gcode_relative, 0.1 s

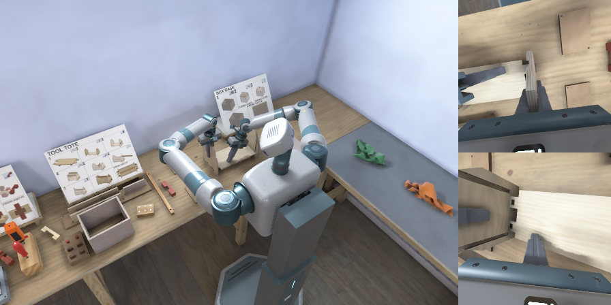R 589 -143 911, 1 42 -91, -3 -91 -42, 0. L 639 -38 979, -1 0 -100, 5 100 0, 12. Base. Camera -495 649 2342, 57 -41 -71, -57 -82 3

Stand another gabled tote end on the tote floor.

T2 G91 G1 X-0.2 Y-5.1 Z0.0 A0.0 B0.0 C0.0 S0.0
